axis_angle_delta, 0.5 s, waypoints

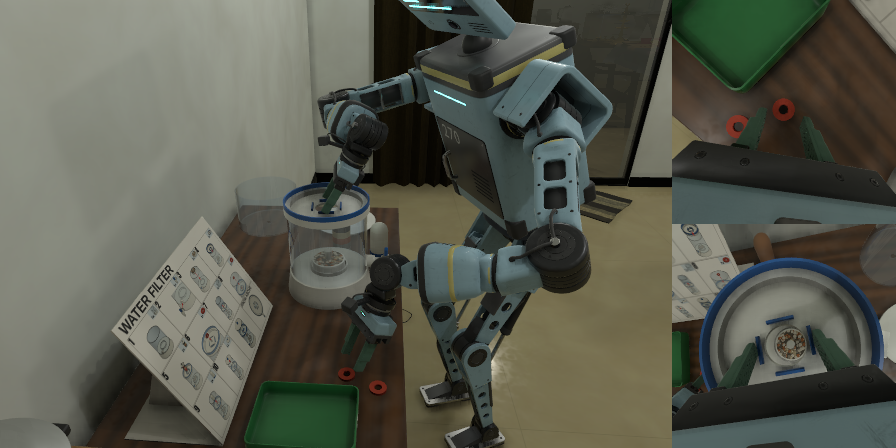R 476 12 258, 49 -14 -86, -26 -96 0, 77. L 510 352 45, 42 8 -90, 19 -98 0, 48. Base. Camera 720 1090 761, -21 -86 -46, -97 25 -3

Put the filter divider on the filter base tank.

right position: 0.1 0.0 -0.3; rotation: -0.12 0.99 0.00 0.5; gripper: 9.3
left position: 0.1 0.0 0.0
